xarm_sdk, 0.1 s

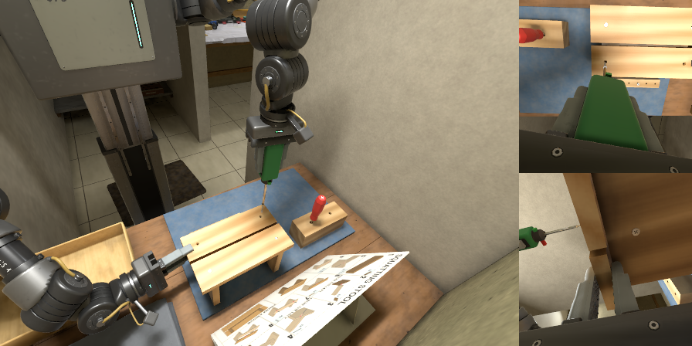R 520 -9 146, -7 100 0, 0 0 -100, 16. L 535 211 356, 1 0 -100, -28 -96 0, 42. Base. Camera 850 -86 723, -56 48 -68, 58 81 9
right.set_servo_cartesian([520.4, -8.7, 145.6, -90.1, -0.2, 3.9])
right.set_gripper_position(120)
left.set_servo_cartesian([534.6, 210.5, 356.4, -179.9, -0.8, -16.5])
left.set_gripper_position(323)
base.move(0.0, 0.0, 0.0)

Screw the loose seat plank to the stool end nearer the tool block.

right.set_servo_cartesian([520.4, -7.6, 145.4, -90.0, -0.2, 3.8])
right.set_gripper_position(4)
left.set_servo_cartesian([534.4, 211.0, 357.5, -180.0, -0.8, -16.5])
left.set_gripper_position(247)
base.move(-0.1, 0.0, 0.0)
